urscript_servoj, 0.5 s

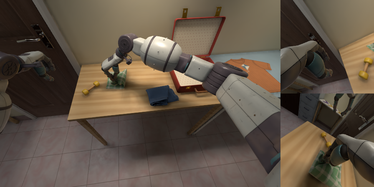R joints 91 23 -72 85 85 -63 -33, 732 110 67, -1 1 -100, 5 100 1, 0, tips 18 52 153, 30 59 154, 4 58 153. L joints 41 47 -1 124 30 -84 34, 686 405 185, 20 4 -98, -96 -18 -20, 41, tips 22 -27 153, 29 -88 155, 6 -88 155. Torso joints 435. Base. Head -6 54. Camera 210 -7 599, 59 -6 -81, -10 -99 0
servoj([1.5897, 0.3936, -1.2494, 1.4903, 1.4812, -1.0995, -0.5796]) # right
rq_move(255) # right
set_thumb([0.018, 0.052, 0.153]) # right
set_index([0.030, 0.059, 0.154]) # right
set_middle([0.004, 0.058, 0.153]) # right
servoj([0.7208, 0.8281, -0.0254, 2.1667, 0.5186, -1.4630, 0.5864]) # left
rq_move(168) # left
set_thumb([0.022, -0.027, 0.153]) # left
set_index([0.029, -0.088, 0.155]) # left
set_middle([0.006, -0.088, 0.155]) # left
set_torso([0.435])
set_base([0.000, 0.000, 0.0000])
set_head([-0.1043, 0.9418])

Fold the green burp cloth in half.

servoj([1.6279, 0.3549, -1.2843, 1.4724, 1.4509, -1.1586, -0.5462]) # right
set_thumb([0.025, 0.086, 0.137]) # right
set_index([0.028, 0.037, 0.143]) # right
set_middle([0.007, 0.049, 0.148]) # right
servoj([0.7204, 0.8279, -0.0248, 2.1669, 0.5194, -1.4625, 0.5864]) # left
rq_move(167) # left
set_index([0.030, -0.089, 0.155]) # left
